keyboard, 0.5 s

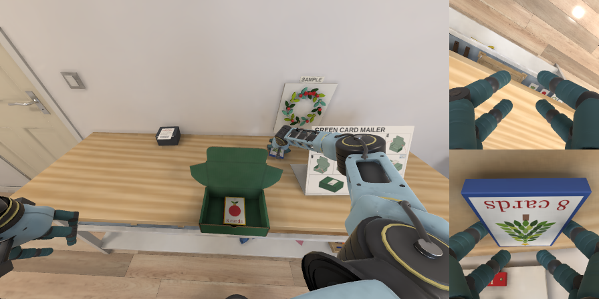R 312 549 677, 21 79 58, -94 0 34, 74, tips 18 -43 131, 19 46 131, -19 22 129, -19 -24 129. L -394 393 138, -6 99 13, -88 0 -47, 27, tips 19 21 131, 19 -22 131, -19 -21 131, -19 22 131. Base. Camera 1382, 0 64 77, 100 0 0

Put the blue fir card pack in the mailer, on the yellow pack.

R> a37 r34 s48 q7 x15
